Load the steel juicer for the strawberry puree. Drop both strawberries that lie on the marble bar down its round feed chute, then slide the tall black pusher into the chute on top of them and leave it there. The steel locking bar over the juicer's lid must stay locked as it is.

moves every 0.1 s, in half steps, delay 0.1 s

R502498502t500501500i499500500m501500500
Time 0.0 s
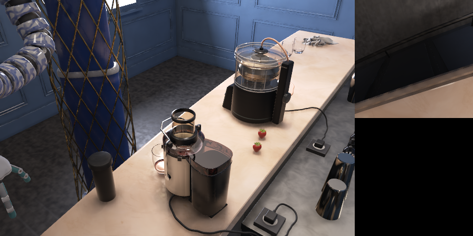C533 R368680411500600500599500511142t500418647i571541647m429541647e346617473

R515496509499502496500t500512500i490494500m510494500
R532490518496506487500e462512506
R557482534492510476500t500511499i491495499m509495499e435516515
R574472551491516468500t500507499i491495499m509495499e417518524
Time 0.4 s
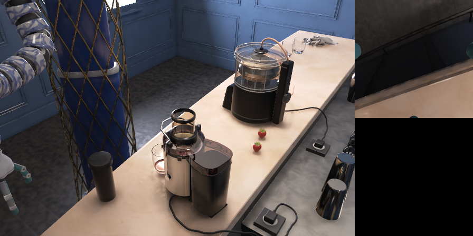C533 R373678413506600497599494508124t500430647i560535647m440535647e341618474

R592462568490518464500t500506500i490495500m510495500e422508531
R598456578492520462500t500505500i490494500m510494500
R600452580496520465500t500505500i489494500m511494500
R595448575499518467500t500507500i490494500m510494500
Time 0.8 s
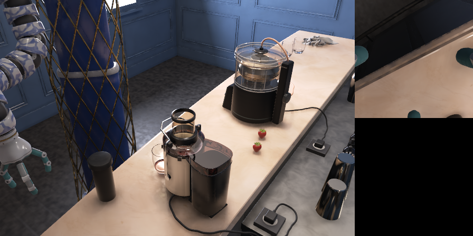C533 R388672423523597490597477499104t500437647i550529647m450529647e331619479

R593444571501518472500t500508500i490494500m510494500
R592440568502518474500t500509500i490494500m510494500
R598434569502516474500t500509500i490494500m510494500
R602432570504516476500t500509500i490494500m510494500
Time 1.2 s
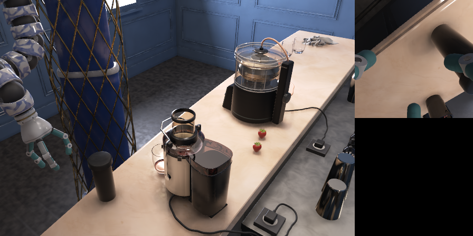C533 R404662435537592487592461488079t500446647i538522647m462522647e327618482

R602432568506516479500t500510500i496497500m504497500
R604434568507516483500t500512500i496497500m504497500
R606436569507514485500t500512500i497498500m503498500
R606438567509514485500t500505499i491495498m509495498
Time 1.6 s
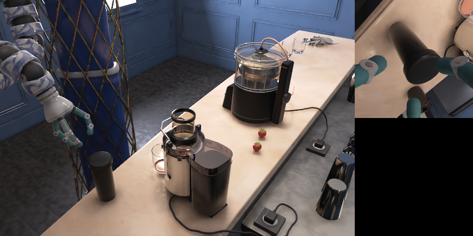C533 R425649448547587485584451477057t500461647i531518647m469518647e336613482

R609440565510514488500t500502500i498499500m502499500
R611444565510514488500t500507499i492496498m508496498
R611448565512514488500t500517496i483490493m517490493
R613452564512516488500t500501501i503502501m497502501
